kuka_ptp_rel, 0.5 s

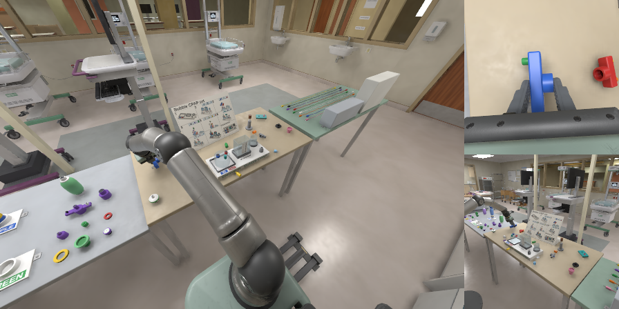R joints -12 59 11 62 -35 44 33, 772 161 56, 40 -15 -90, 4 -98 19, 35. Torso joints 490. Base. Camera 3 107 706, 61 -38 -69, -52 -85 0

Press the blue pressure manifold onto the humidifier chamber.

PTP_REL {A1 6.21, A2 -11.75, A3 -2.36, A4 24.05, A5 -4.05, A6 -12.73, A7 4.23}
GRIP(25.0)
